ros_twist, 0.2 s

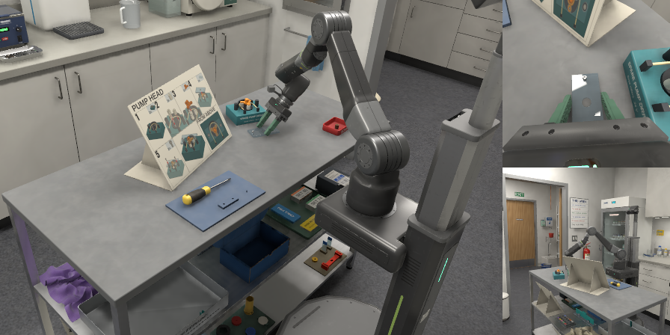R 635 -106 16, 18 59 -78, 96 -28 0, 55. Base. Camera -496 1096 901, 59 -60 -54, -68 -73 6

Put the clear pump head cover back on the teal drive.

twist: {linear: {x: -0.001, y: -0.003, z: 0.060}, angular: {x: 0.00, y: 0.00, z: 0.00}}
gripper: {position: 0.046}
cmd_vel: {linear: {x: 0.000, y: 0.000}, angular: {z: 0.00}}
